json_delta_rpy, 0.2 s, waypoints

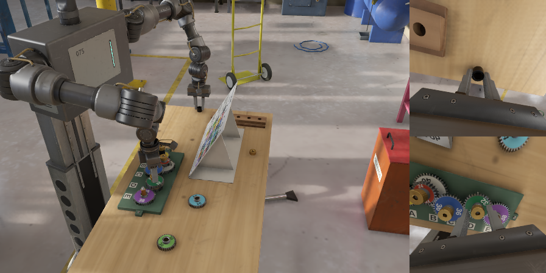R 327 -14 80, 0 0 -100, 72 -70 0, 39. L 180 594 24, 0 0 -100, -96 -29 0, 26. Base. Camera 1032 -856 988, -41 72 -56, 88 48 -2

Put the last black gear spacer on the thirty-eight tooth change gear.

{"right": {"position": {"x": 0.1, "y": -0.2, "z": 0.3}, "rotation": {"roll": 0.0, "pitch": 0.1, "yaw": 27.6}}, "left": {"position": {"x": 0.0, "y": 0.0, "z": -0.3}, "grip": 0.00}}
